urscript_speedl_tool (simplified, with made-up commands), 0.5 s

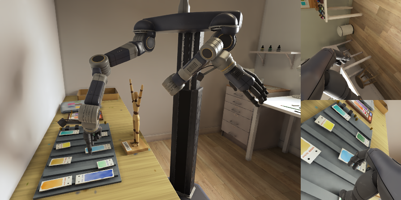R -271 440 745, -1 100 2, -28 -2 96, 57, tips 15 11 124, 24 83 125, 6 83 125, -10 40 66, -22 39 60. L 385 175 701, 60 65 46, -37 -28 89, 96, tips 15 12 123, 21 -106 124, 4 -106 125, -13 -107 122, -28 -104 102. Base. Camera 533, 0 27 96, 100 -1 0

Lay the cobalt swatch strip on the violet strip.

right: speedl(in_tool([-0.001, -0.012, 0.001, -0.01, 0.00, 0.00]), a=5)
right: rq_move(104)
right: set_thumb([0.000, 0.000, 0.000])
right: set_index([0.000, 0.000, 0.000])
right: set_middle([0.000, 0.000, 0.000])
right: set_ring([0.000, 0.000, 0.000])
right: set_little([0.000, 0.000, 0.000])
left: speedl(in_tool([0.000, -0.016, 0.001, -0.01, 0.00, 0.01]), a=5)
left: rq_move(0)
left: set_thumb([0.000, 0.000, 0.000])
left: set_index([0.000, 0.000, 0.000])
left: set_middle([0.000, 0.000, 0.000])
left: set_ring([0.000, 0.000, 0.000])
left: set_little([0.000, 0.000, 0.000])
set_base([0.130, 0.124, 0.080])
